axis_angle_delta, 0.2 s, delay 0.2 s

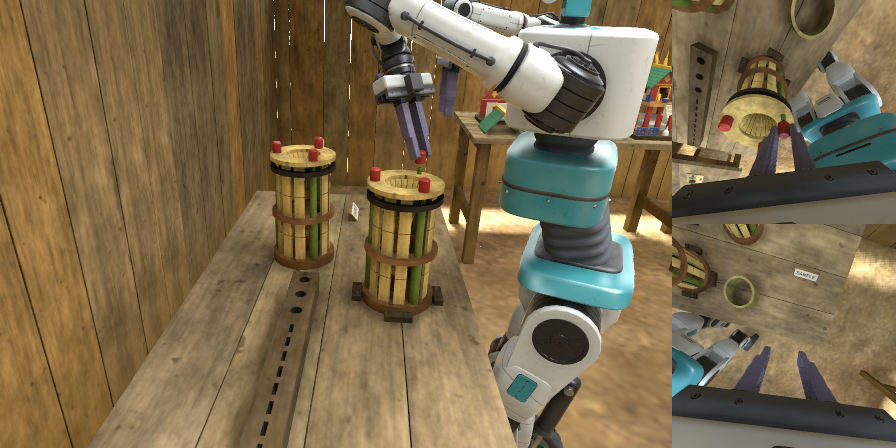R 372 -312 348, 0 0 -100, 51 -86 1, 50. L 310 78 328, -42 24 -88, -49 -87 0, 21. Base. Camera -1 1044 608, 43 -81 -41, -88 -47 2

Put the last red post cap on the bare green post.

right position: 0.0 0.0 0.0
left position: 0.0 0.0 -1.7; gripper: 1.2
base: 0.0 0.0 0.0
